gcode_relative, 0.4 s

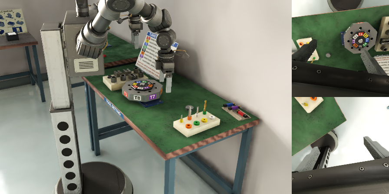R 386 -422 353, 0 0 -100, 0 -100 0, 110. L 317 -5 425, 0 0 -100, 0 100 0, 110. Base. Camera 75 -1584 889, 17 88 -45, 98 -19 0

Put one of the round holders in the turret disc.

M100 (base) 0.0 0.0 11.3
